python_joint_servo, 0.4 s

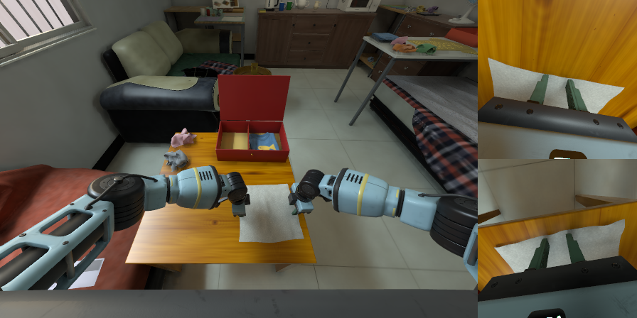R joints 90 40 -95 84 68 -61 -43, 499 -239 557, 0 5 -100, -100 -7 0, 34. L joints 95 7 -105 68 71 -59 -17, 491 -9 556, 1 -11 -99, 100 7 0, 35. Torso joints 330. Base. Head 0 50. Camera 216 0 1226, 64 0 -77, 0 -100 0
right.servo_j([1.574, 0.691, -1.658, 1.465, 1.186, -1.063, -0.758])
right.gripper.move(0.034)
left.servo_j([1.655, 0.115, -1.825, 1.194, 1.237, -1.032, -0.296])
left.gripper.move(0.035)
torso.move(0.330)
base.move(0.000, 0.000, 0.000)
head.move(-0.001, 0.872)

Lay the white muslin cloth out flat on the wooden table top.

right.servo_j([1.566, 0.683, -1.658, 1.447, 1.185, -1.055, -0.766])
left.servo_j([1.647, 0.111, -1.825, 1.179, 1.235, -1.025, -0.305])
left.gripper.move(0.034)
